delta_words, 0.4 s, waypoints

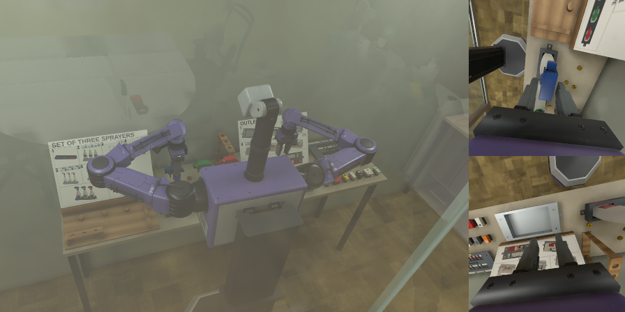R 365 1086 1323, 0 100 1, -93 0 -37, 34. L -124 1088 1151, 0 100 -1, -37 0 93, 38. Base. Camera 1361, 8 65 76, 99 -12 0

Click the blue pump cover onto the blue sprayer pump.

R right 0 L left 15 up 54 near 19
